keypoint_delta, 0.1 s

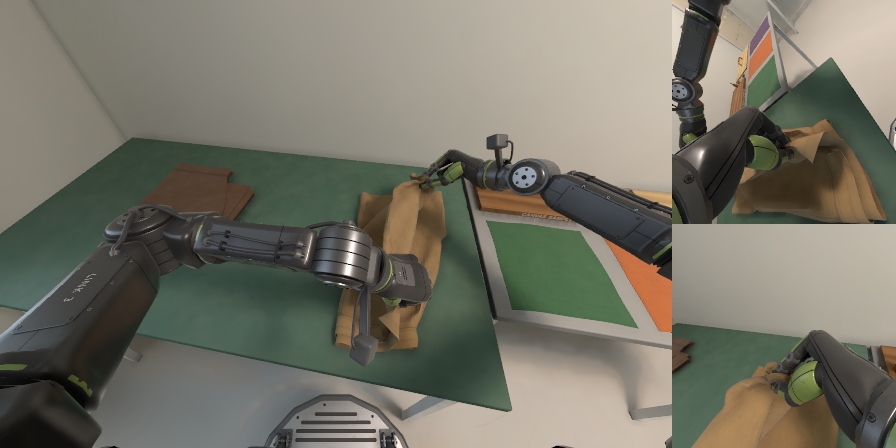R 216 399 508, -74 66 14, 10 -11 99, 2, tips 16 26 124, 23 43 123, 6 43 124, -10 43 56, -22 41 51. L 113 449 212, 0 97 23, -100 1 -4, 0, tips 15 -39 125, 22 -51 126, 2 -48 126, -13 -47 122, -28 -49 109. Base. Head 0 48. Camera 1309, 0 75 67, 100 0 0

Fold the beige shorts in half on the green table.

R506507499495493505495494496t503530489i496490495m498490493r500500500l501499500 L504503500491499500500500500t504465483i497520491m503509495r500500500l500499500 B500500500
